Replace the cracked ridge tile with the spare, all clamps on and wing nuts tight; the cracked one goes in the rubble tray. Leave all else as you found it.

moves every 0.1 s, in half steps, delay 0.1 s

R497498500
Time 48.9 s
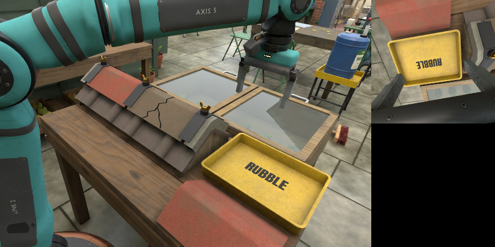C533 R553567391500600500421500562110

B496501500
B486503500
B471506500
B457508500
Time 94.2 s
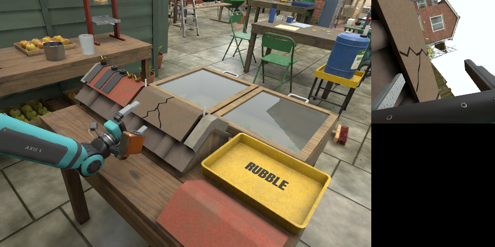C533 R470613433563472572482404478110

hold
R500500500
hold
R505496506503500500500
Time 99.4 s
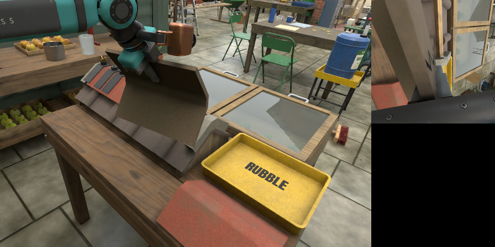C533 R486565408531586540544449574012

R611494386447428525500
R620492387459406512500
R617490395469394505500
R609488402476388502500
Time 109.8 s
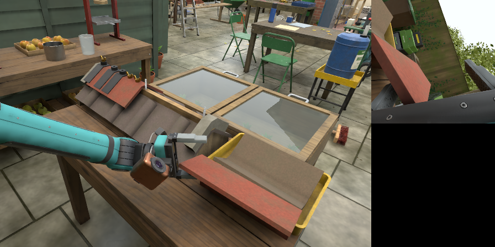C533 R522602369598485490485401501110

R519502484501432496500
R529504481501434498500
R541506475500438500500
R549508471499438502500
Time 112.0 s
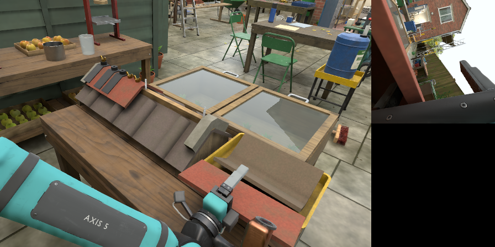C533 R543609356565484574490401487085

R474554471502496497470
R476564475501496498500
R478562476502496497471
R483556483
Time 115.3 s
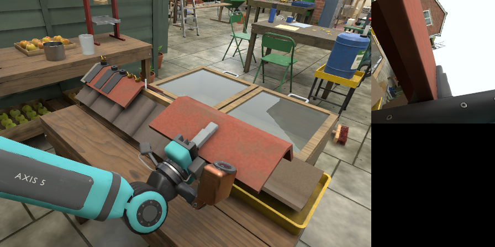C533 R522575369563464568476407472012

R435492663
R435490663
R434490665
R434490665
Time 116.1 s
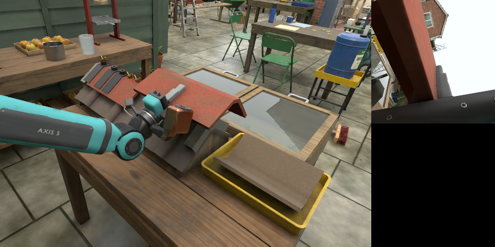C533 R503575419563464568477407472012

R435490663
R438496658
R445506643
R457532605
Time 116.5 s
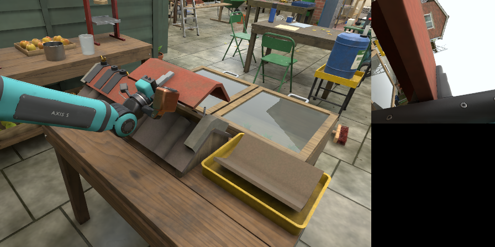C533 R494576444563464569477407473012

R471556566
R485578534
R494584515
R497562508
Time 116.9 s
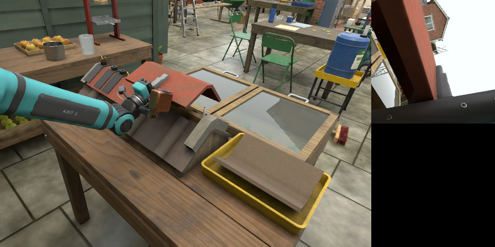C533 R489585455562464569476407472012

R499532504
R499504502
hold
hold
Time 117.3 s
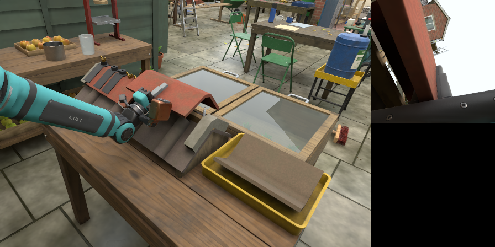C533 R489593455562464570477407473012

hold
R496496495506502495500
R493504492506506495500
R493518492
R495528496
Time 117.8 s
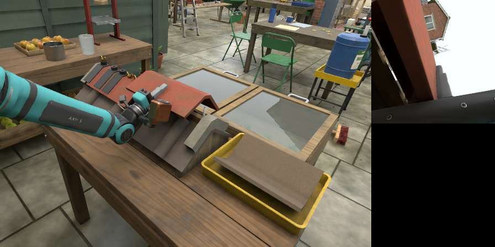C533 R489594455563464569477407473012

R498534499
R501536498
R500532497
R498524499
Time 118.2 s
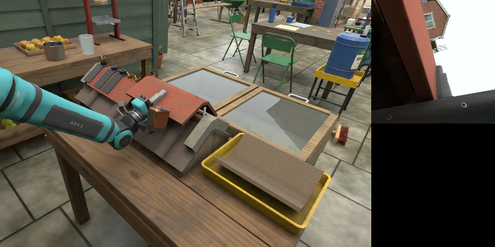C533 R488600455564464568476407473012

R500512500
hold
hold
hold
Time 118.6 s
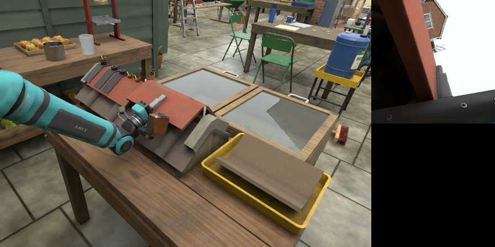C533 R488604455563461567474408471012

hold
R492502491502498497510
R486506485505496494525
R481506479506494492500
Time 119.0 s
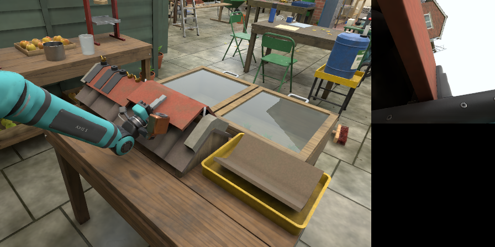C533 R488604455563461567474408471016

R479504477506496492523
R477498473505498494500
R476496475505500494524
R476496472505500494500
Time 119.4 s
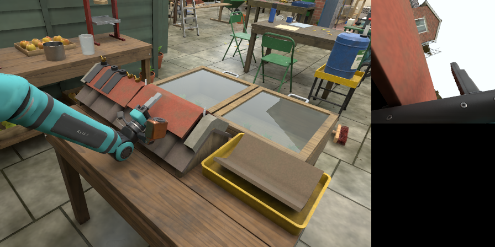C533 R486606452559455567471411466062

R476500472504500495525
R470512466496500502500
R466526462491500508500
R461538459485500514500
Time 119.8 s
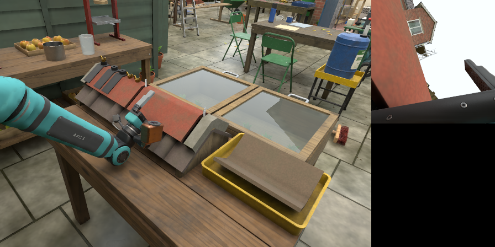C533 R482605447558451565468413463110

R457542454484500515500
R450540443481500516500
R443532436480500517460
R435494440481494523460
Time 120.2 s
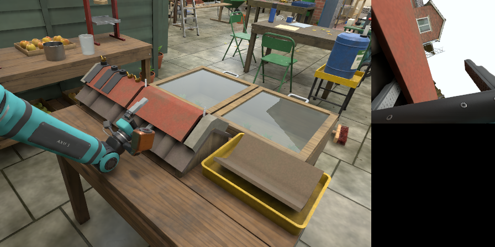C533 R476612441561461569474408471110

R431454452481490529460
R433422483477484538468
R443414520470480545500
R451414556466476550500
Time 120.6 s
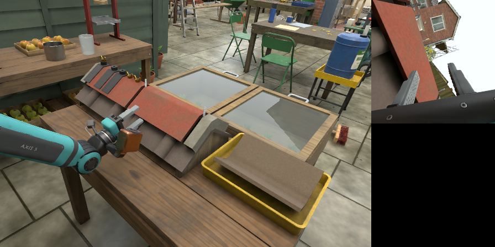C533 R466608433562477575488403479050

R453416577462476552500
R452428599455478554500
R448442618445480554500
R447456630439480557500
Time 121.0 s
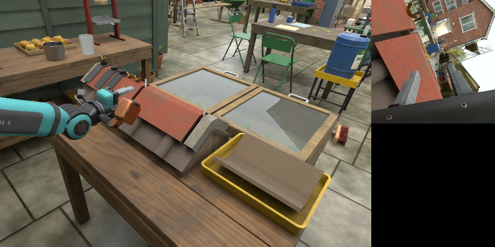C533 R458596444555508583517401499050

R442464636434480556500
R433480639429484557500
R425498643423486555500
R420512642419490550500
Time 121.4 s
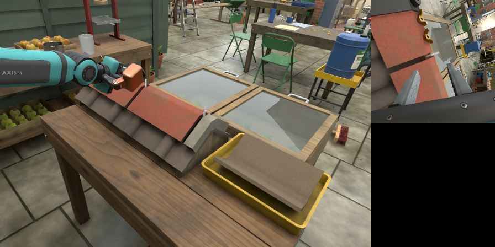C533 R450590464538550578543416533050

R419516641421490544500
R421514635427492536500
R428510628432494532500
R445508619438498527500
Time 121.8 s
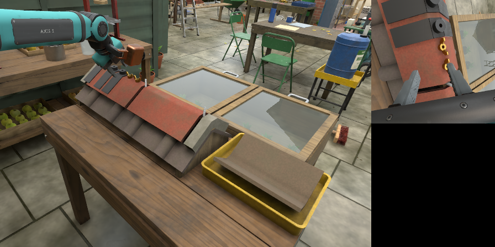C533 R438592486517585550558450565050

R464508610441502523500
R490516595443506520500
R517526582444510519500
R526526559457510515500
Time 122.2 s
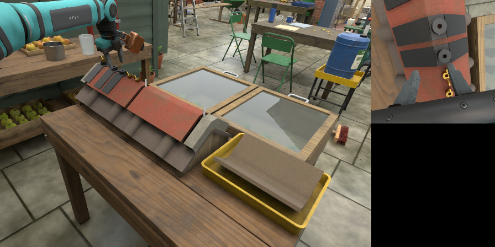C533 R431593504506598519563481576050

R522520534
R511508513
hold
hold
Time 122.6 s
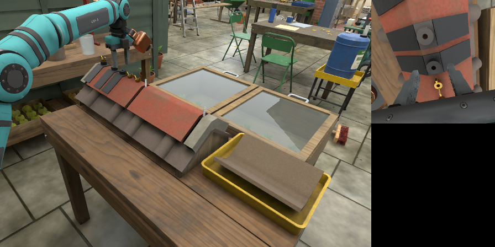C533 R434597512500600501567500574050

hold
hold
hold
R504498495
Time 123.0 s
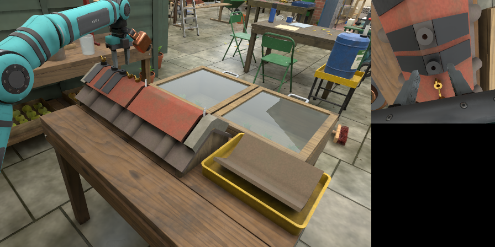C533 R435597512500600500567500574050

hold
hold
hold
hold
R501526496498500499500
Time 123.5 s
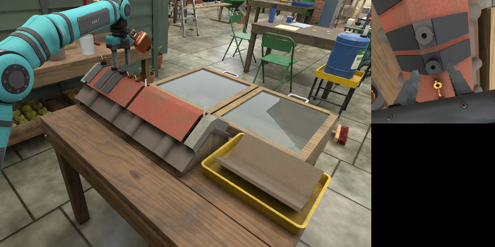C533 R435597512500600500567500574050

R502552494
R502558494
R502540497500500500492
hold
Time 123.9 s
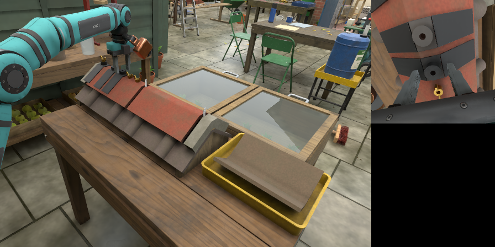C533 R435604512500600499567500574050

hold
hold
R500498497500500500460
R500496497500500500460
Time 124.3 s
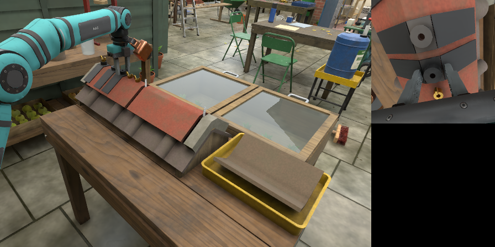C533 R435605512500600500567500574032

R500496497500500500490
R500496497500500500490
R500490497500500500490
R500458497
R505422494
R526410475
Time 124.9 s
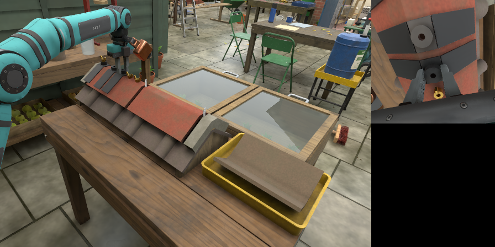C533 R435604512500600499567500574029

R552422449
R586450419
R610472397
R624488385
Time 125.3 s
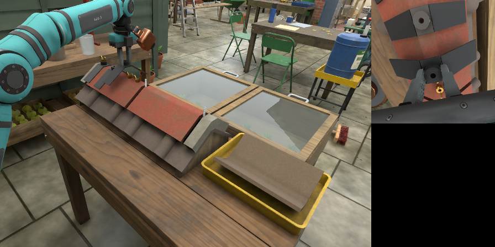C533 R441592506500600500567500574029

R625496383
R603518404
R572538432
R538538461
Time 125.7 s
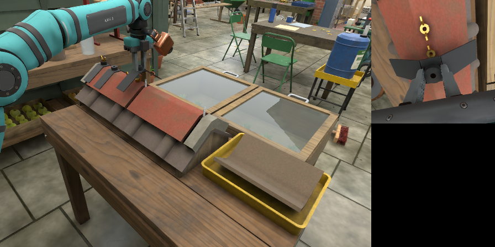C533 R460592489499600500567500574029

R519524481
hold
hold
hold
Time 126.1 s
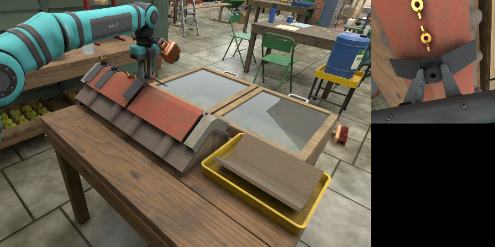C533 R465597485500600499567501575029

hold
R498504499
R497510498503498500500
R497516498
R498518496
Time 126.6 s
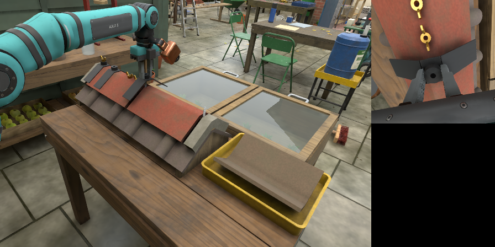C533 R465598485500600500567500575029

R500532497500500500500
R501542498
R501538498
R500522497
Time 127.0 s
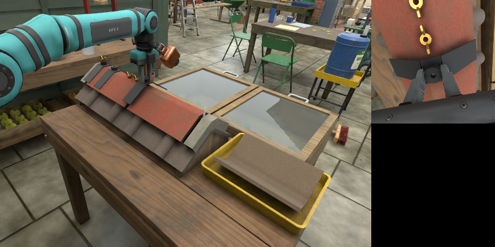C533 R465602485500600500566500575029

hold
hold
hold
hold
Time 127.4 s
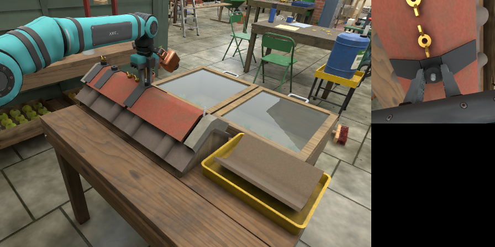C533 R465605485500600500566500575029

R500498497500500500515
hold
hold
hold
R500476497
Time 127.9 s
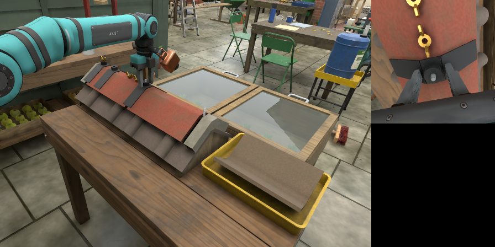C533 R465606485500600500566500575044

R500440497
R485418511500500500506
R461420533
R429446562
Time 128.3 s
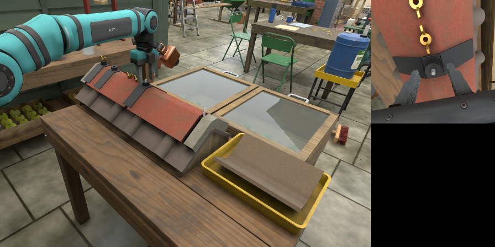C533 R465599485500600500566500575050

R403472585
R385488602
R376494608
R372496610
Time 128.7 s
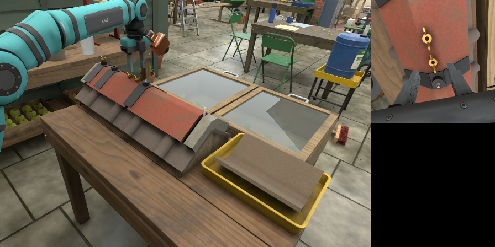C533 R452593496501600500566500575050

R372498610
R381506601
R401520584
R429524560
